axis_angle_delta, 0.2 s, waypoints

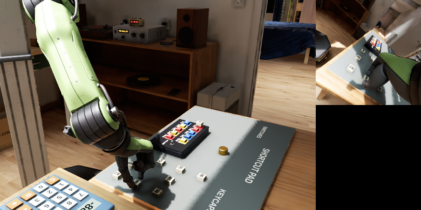R 109 -644 30, 8 -6 -99, 86 52 3, 10, tips 15 29 125, 15 64 126, 6 44 74, -10 40 66. Base. Camera -91 -1170 445, 41 83 -37, 90 -44 0

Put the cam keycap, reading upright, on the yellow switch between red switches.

position: 0.0 0.0 -0.7; rotation: -0.93 -0.03 -0.38 1.5; gripper: 0.3; thumb: 0.0 0.5 0.0; index: 0.1 -0.6 0.0; middle: 0.0 0.0 -0.1; ring: 0.0 0.0 0.0
base: 0.0 0.0 0.0
